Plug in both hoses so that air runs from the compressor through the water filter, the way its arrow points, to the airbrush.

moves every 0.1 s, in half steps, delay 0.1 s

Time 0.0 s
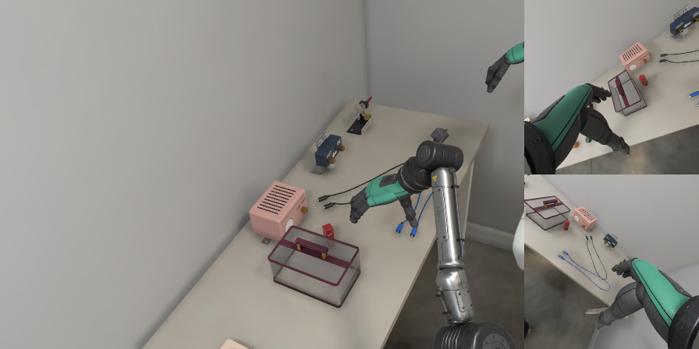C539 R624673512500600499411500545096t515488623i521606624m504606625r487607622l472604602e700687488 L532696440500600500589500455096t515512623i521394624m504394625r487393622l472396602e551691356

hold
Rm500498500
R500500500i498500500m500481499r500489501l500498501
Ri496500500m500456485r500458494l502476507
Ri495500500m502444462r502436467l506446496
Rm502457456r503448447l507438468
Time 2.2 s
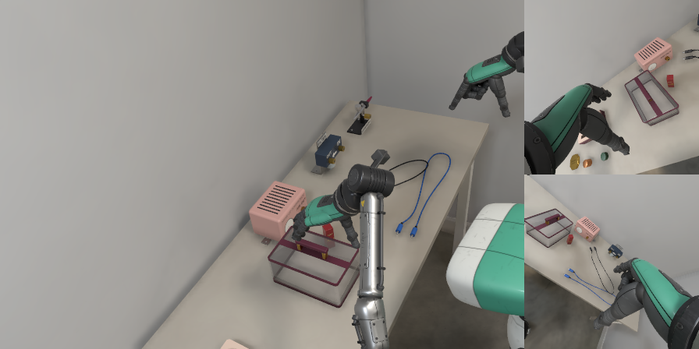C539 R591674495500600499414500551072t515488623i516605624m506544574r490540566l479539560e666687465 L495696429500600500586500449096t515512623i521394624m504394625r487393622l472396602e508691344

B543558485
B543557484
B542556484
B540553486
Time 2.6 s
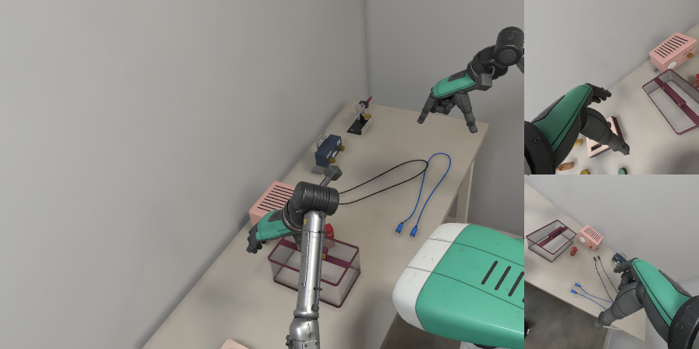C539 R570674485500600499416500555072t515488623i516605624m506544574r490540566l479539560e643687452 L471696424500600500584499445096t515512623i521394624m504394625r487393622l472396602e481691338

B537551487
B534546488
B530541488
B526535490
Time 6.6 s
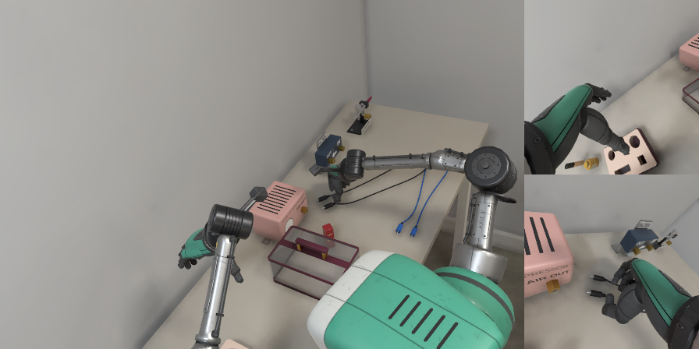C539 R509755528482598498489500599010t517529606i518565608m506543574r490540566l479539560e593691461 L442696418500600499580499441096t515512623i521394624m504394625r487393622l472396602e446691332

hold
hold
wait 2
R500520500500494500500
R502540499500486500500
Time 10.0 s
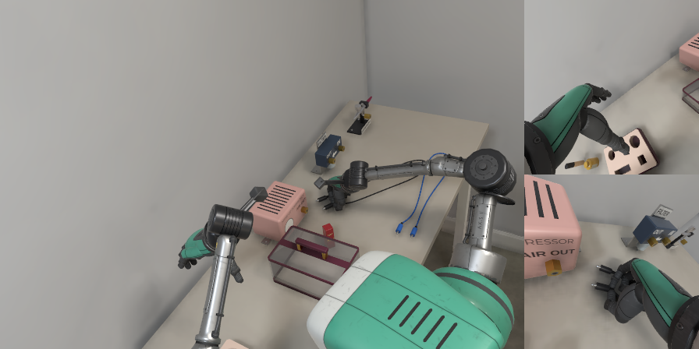C539 R509766527483599496480500598000t517537606i521553607m506543571r490540563l479539557e594695464 L442696418500600500580500441096t515512623i521394624m504394625r487393622l472396602e446691332

Rm500500497r500500497
Rt501509496m500500497r500500497l500500498
hold
R500496500i500491495m500500497r500501498l500501498
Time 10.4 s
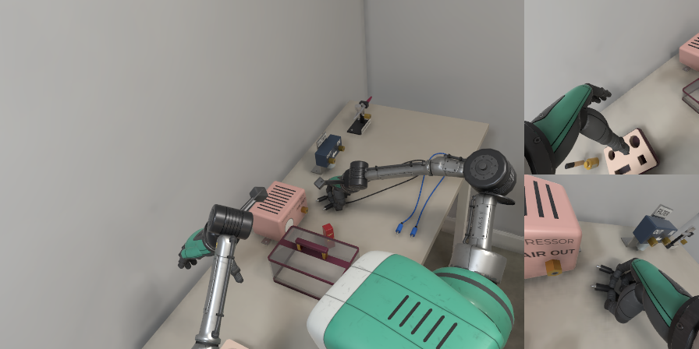C539 R509766527483599496480500598000t517537606i521553607m506543567r490540559l479539554e594695464 L442696418500600500580499441096t515512623i521394624m504394625r487393622l472396602e446691332

R499480498500502500500t502510495i500490494m500500497r500501498
R498462494500506500500
R498456486501518502500m500501498r499501499l500501499
R496460478501530502500
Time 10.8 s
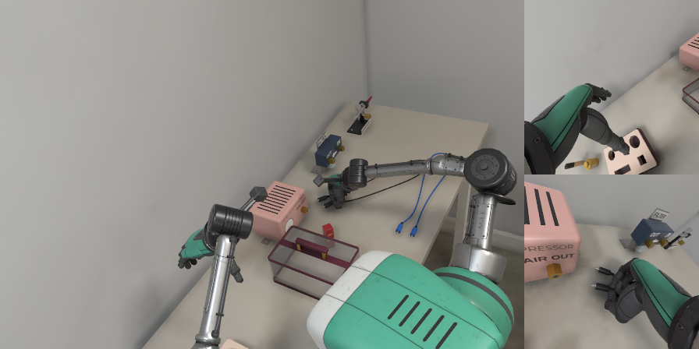C539 R509762527483599497483500599000t517537606i519553608m507543564r491541557l479540552e594693462 L442696418500600499580499441096t515512623i521394624m504394625r487393622l472396602e446691332

R495468472500536500500e477468483
R494472470500538500500r500502499l500501499e479480491
R494480469500538500500e483492498
R493484467501540502500e480496503
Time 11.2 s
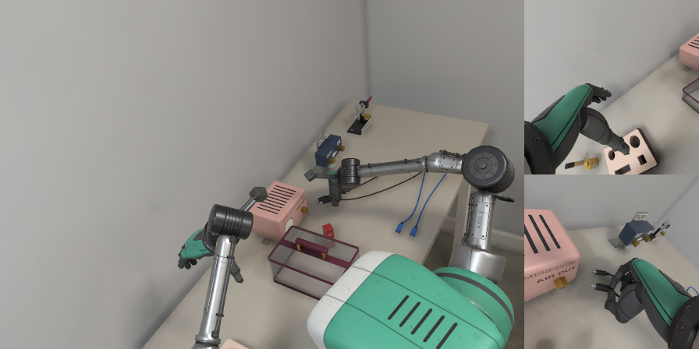C539 R508755522482598502508500600000t517537606i520553608m506544563r490542556l478542551e590688460 L441696418500600499580499441096t515512623i521394624m504394625r487393622l472396602e446691332

R493490465501540502500e477496506
R492494463500538500500e473496509
R492502461498538501500e470500512
R492508461498538501500e466504513
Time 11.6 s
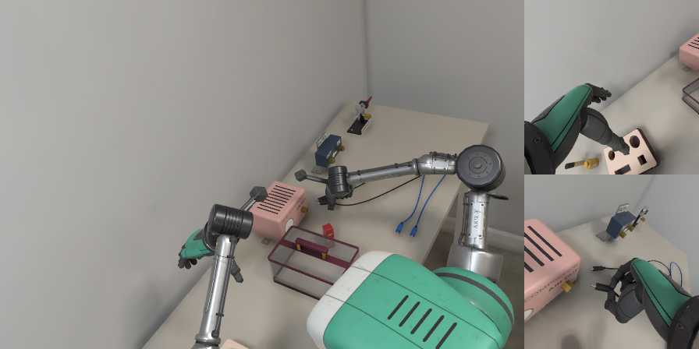C539 R506754515483598507535499594000t517537606i520553608m506544563r490543556l478542551e585688461 L442696418500600499580500441096t515512623i521394624m504394625r487393622l472396602e446691332

R492514463501538502500e464506514
R491516467501538502500e463508516
R489516474499534502500e463512518
R487514483498528501500e464514520
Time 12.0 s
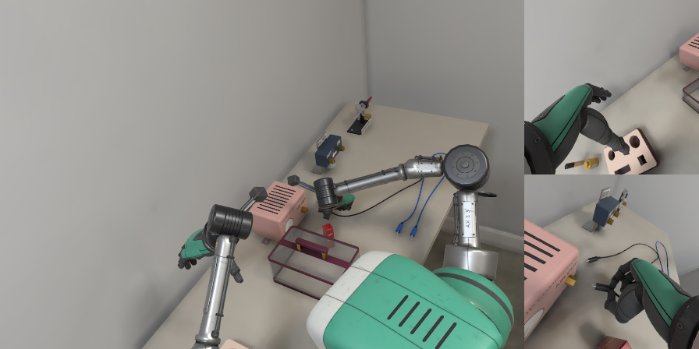C539 R505756508484598512558500581000t517537606i520553608m506544563r490543556l478542551e578689464 L441696418500600499580499441096t515512623i521394624m504394625r487393622l472396602e446691332

R482510494500516500500e469514516
R480504503500508500500e476512512
hold
hold
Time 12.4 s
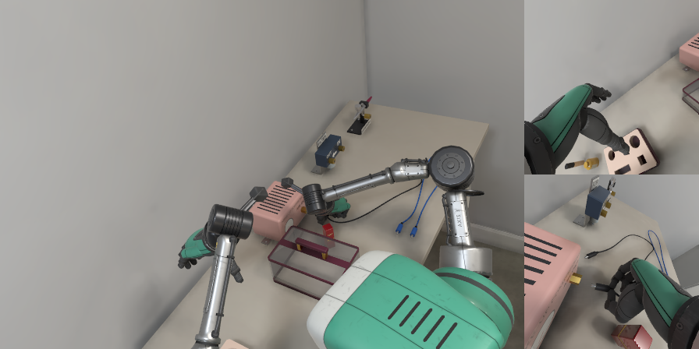C539 R501758507485598513567500574000t517537606i520553608m506544563r490543556l478542551e573692467 L441696418500600499580499441096t515512623i521394624m504394625r487393622l472396602e446691332

R500498500
hold
hold
hold
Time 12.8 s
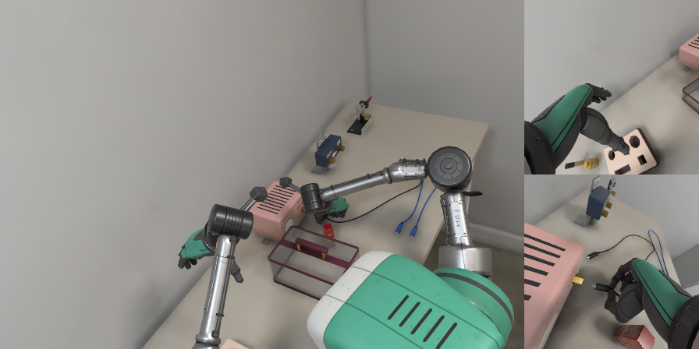C539 R501758507485598513567500575000t517537606i520553608m506544563r490543556l478542551e573692467 L441696418500600499580499441096t515512623i521394624m504394625r487393622l472396602e446691332

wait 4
R502498499
hold
hold
hold
R492496502501510502500
R485496504501518502500e470504506
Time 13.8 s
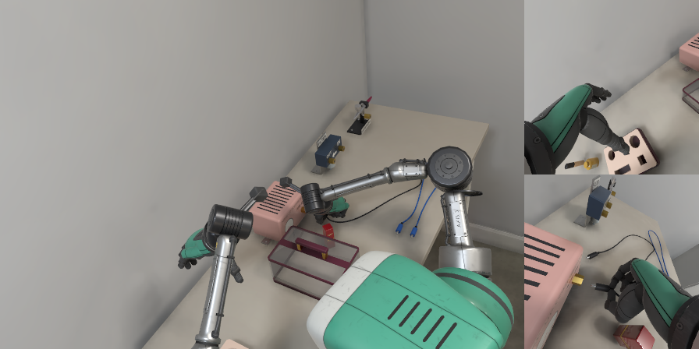C539 R501758507485598514568500573000t517537606i520553608m506544563r490543556l478542551e572692467 L442696418500600499580499441096t515512623i521394624m504394625r487393622l472396602e446691332

R483496505501516502500e472510510
R487498506500508500500e482512511
R489498507e487508506
R489498505500502500500
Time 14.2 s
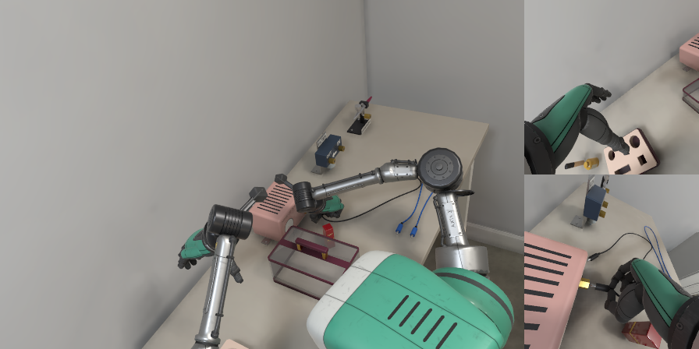C539 R498757509485598515574501568000t517537606i520553608m506544563r490543556l478542551e568693468 L441696418500600499580499441096t515512623i521394624m504394625r487393622l472396602e446691332

R488500503
R488498503501504502500
R488498503501504502500
R487500506
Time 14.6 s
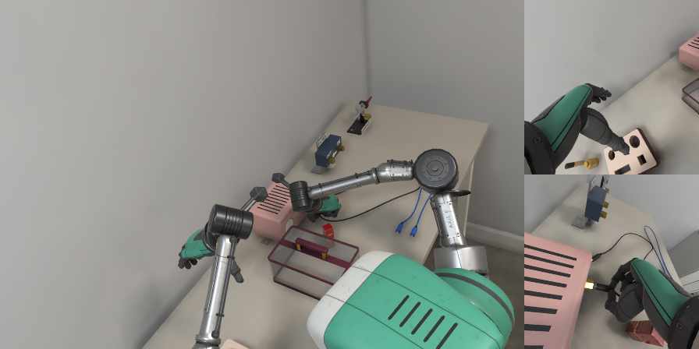C539 R497757509486598515575501566000t516537605i519553608m506544563r490543556l478542551e565693468 L442695418500600500580500441096t515512623i521394624m504394625r487393622l472396602e446691332

hold
hold
hold
R487496506500502500500t503512494i502487492m500501500
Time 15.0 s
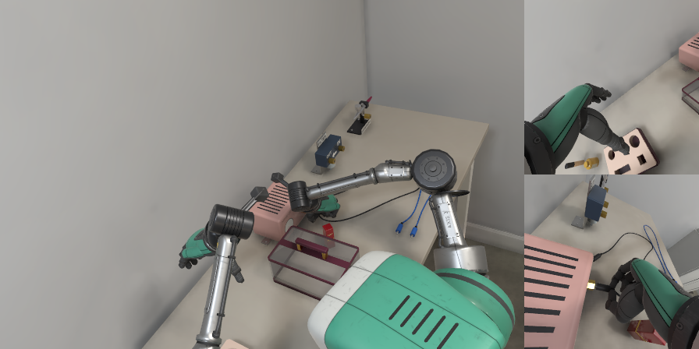C539 R496757509486598515576501565000t516537605i519553608m506544563r490543556l478542551e565693468 L442695418500600500580500441096t515512623i521394624m504394625r487393622l472396602e446691332

R479496508500504500500t504514493i503486491e481508505
R475498509t504514492i503485490e479512508
R477500508501502502500e481514507
R476500511502502501500e480508503
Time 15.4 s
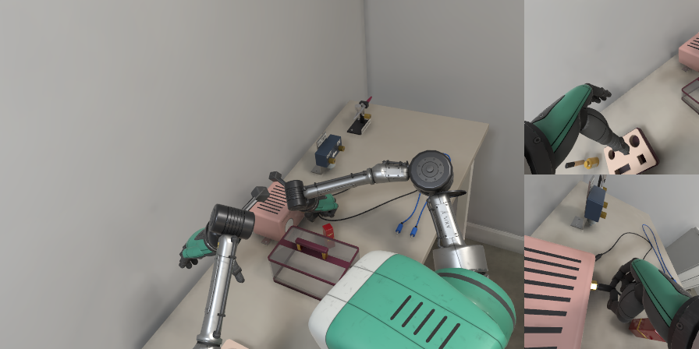C539 R495757510486598516578501563000t513539604i519554608m506545563r490543556l478542551e563695469 L442695418500600500580500441096t515512623i521394624m504394625r487393622l472396602e446691332

R474502511500502500500
R476500511500500500500
hold
hold
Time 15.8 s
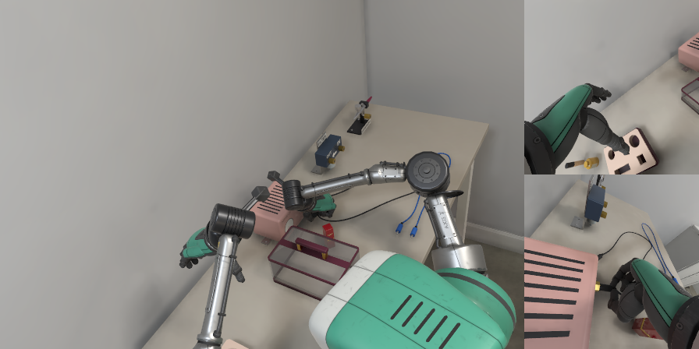C539 R494757510487598516579501562000t512540604i519555609m506545563r490543556l478542551e561696470 L442695418500600500580500441096t515512623i521394624m504394625r487393622l472396602e446691332

hold
R488496503500494500500t507511494
R498498501500490500500t506509495i503485491
R504498499500490500500t506507496i503486492
R508498498500490500500t505507496i502487493
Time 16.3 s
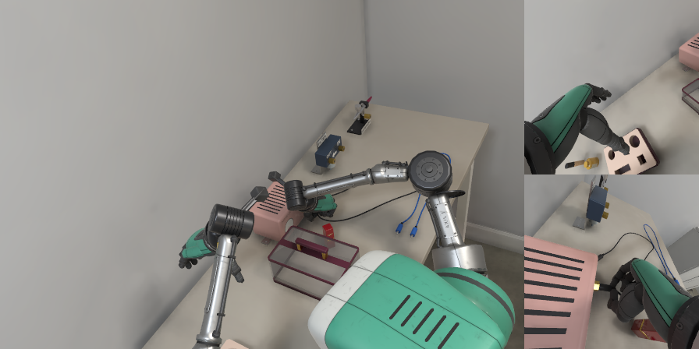C539 R494757510485598516576501565000t514540605i519555609m506545563r490543556l478542551e564696470 L442696418500600499581500441096t515512623i521394624m504394625r487393622l472396602e446691332

R508498498t504506497i502488494
R508498498501494498500i502489494
R506498498t503506497i500491494
Rt502505497i500492495
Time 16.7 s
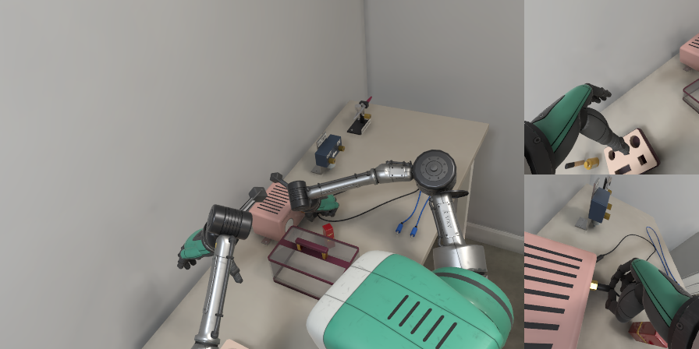C539 R495757510485598516573500568000t516537606i519553609m506545563r490543556l478542551e566696470 L441696418500600499581499441096t515512623i521394624m504394625r487393622l472396602e446691332

Rt503507497i502492495
Rt502508497
Ri502492495
Rt501507497i500493496m500499501l500500501
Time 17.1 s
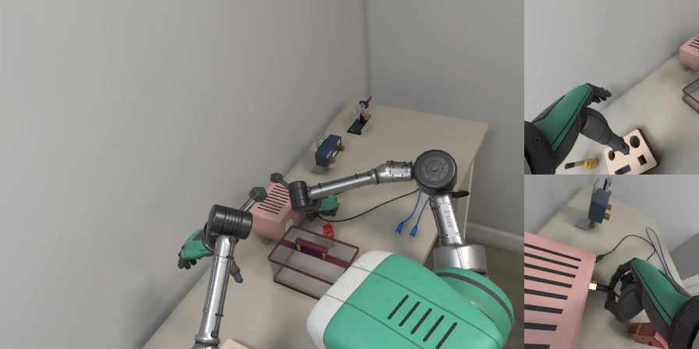C539 R496757510486598516573500568000t517537606i521553609m506545563r490543556l478542551e566696470 L441696418500600499580499441096t515512623i521394624m504394625r487393622l472396602e446691332

R502500499t501501498i498500497m500499505r500498503l500500503
Rt500494501i497509499m500500507r500499505l501498506
R503498497t500492500i498512499m500499509r500498506l501498507
R505486497t500492501i498512500
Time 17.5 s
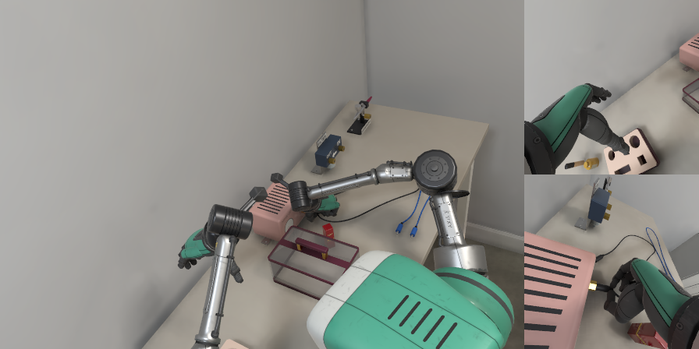C539 R496757510486598516573500568005t517532607i518560607m507544570r490541561l479540556e567696470 L442696418500600499580499441096t515512623i521394624m504394625r487393622l472396602e446691332

R506466498t500496500i499506500r500500502l500499503
R505454505500492500500m500500502r500500502
R508452514500478500500r500500502
R511462524500466500500i500499500r500500502
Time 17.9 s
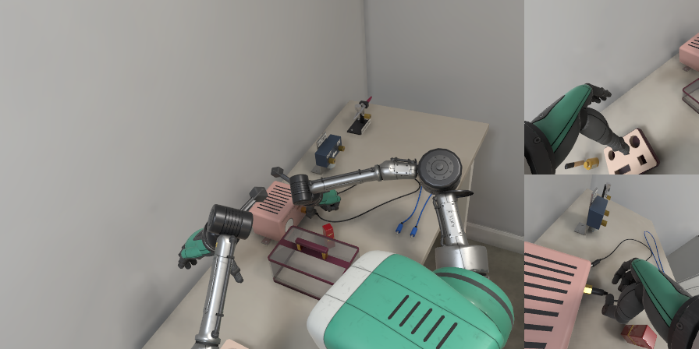C539 R497750511485598514569500572011t517528607i517566607m507543574r490541564l478539559e570695469 L441696418500600500580499441096t515512623i521394624m504394625r487393622l472396602e446691332

R512472530499462498500r500500502
R513482532499460498500
R513486532501460498500
R513488532502460499500
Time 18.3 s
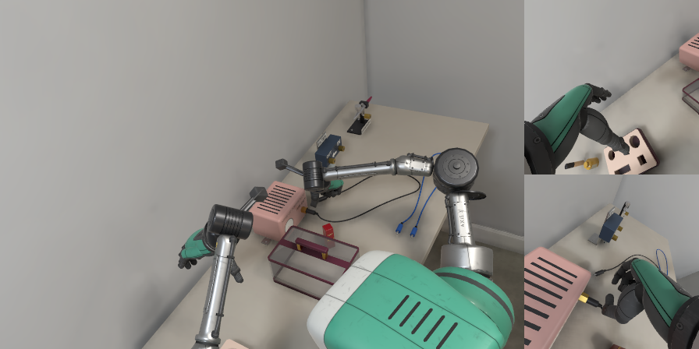C539 R499746517482598509547500588011t517528607i518565607m507544574r490541566l478539559e579698470 L441696418500600499580499441096t515512623i521394624m504394625r487393622l472396602e446691332

R511492534500462500500
R511496534500462500500
R511498534502462499500
R511500534502460499500
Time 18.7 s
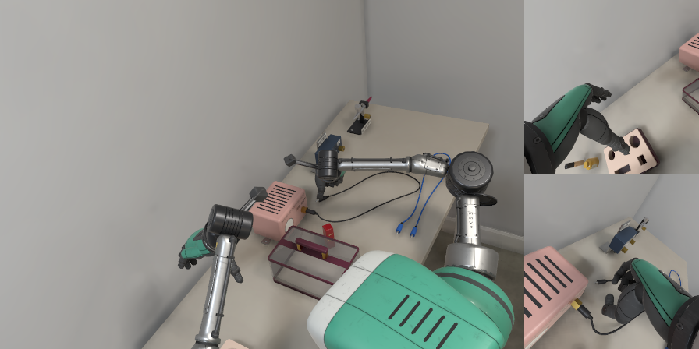C539 R501745524481598504521500598011t517528607i518565607m507544574r490541566l478539559e587704472 L441696418500600500580499441096t515512623i521394624m504394625r487393622l472396602e446691332

R511504534499460498500
R511510532499460498500
R510514530502462499500
R510516530502462499500
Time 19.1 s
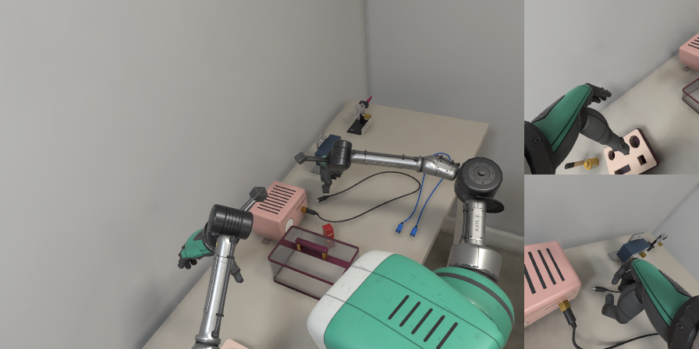C539 R504747530482598499494500600011t517528607i518565607m507544574r490541566l478539559e593711473 L441696418500600500580499441096t515512623i521394624m504394625r487393622l472396602e446691332

R510518528500462500500
R509520525500464500500
R508522521500470500500
R506522515500478500500
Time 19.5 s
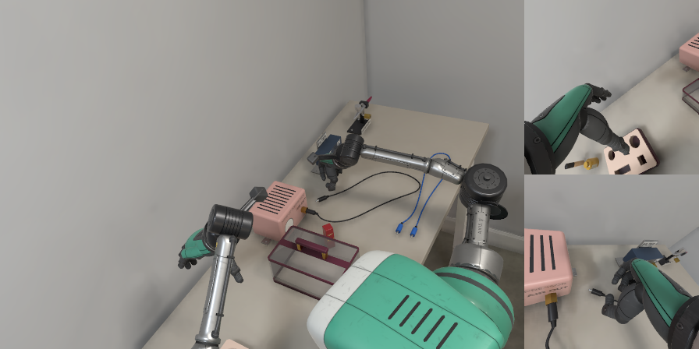C539 R505751535483598494470500595011t517528607i518565607m507544574r490541566l478539559e596716474 L442696418500600500580499441096t515512623i521394624m504394625r487393622l472396602e446691332

R503522510500488500500
R501516504500494500500
R500508500
hold
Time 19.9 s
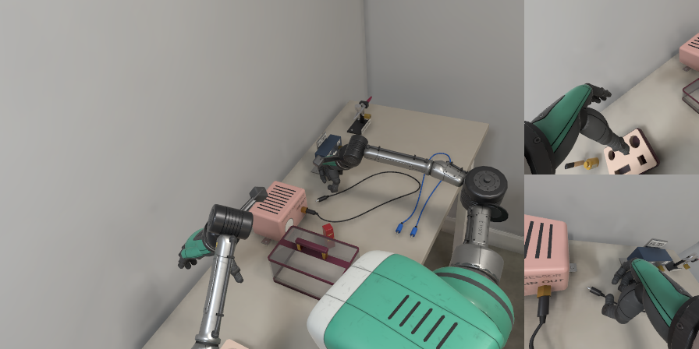C539 R506754536483598493464501593011t517528607i518565607m507544574r490541566l478539559e596718474 L441696418500600499580499441096t515512623i521394624m504394625r487393622l472396602e446691332

hold
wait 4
R499518496502500499500
R498538494
R499554496
